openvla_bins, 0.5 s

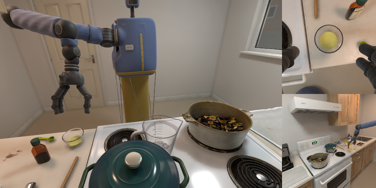R -319 71 614, 1 100 2, -100 1 8, 112, tips 0 -68 177, 15 66 178, -15 66 178. Camera 464, -4 -91 -41

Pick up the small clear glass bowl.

123 146 131 129 130 129 188 128 128 128 128 128 128 128 128 128
